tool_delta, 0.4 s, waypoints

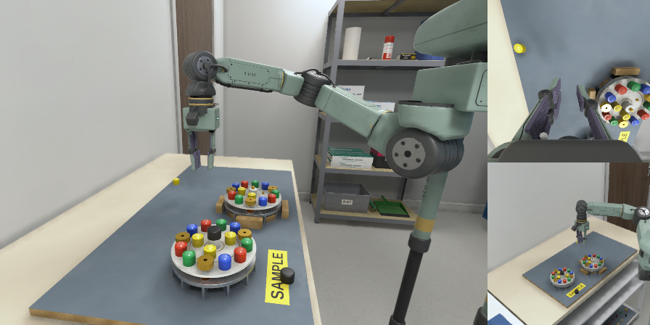R -107 201 672, 1 100 0, 99 -1 -16, 28. Base. Camera 315, 1 28 96, 100 -2 0

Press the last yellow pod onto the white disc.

R566393540501500554500 B500500500
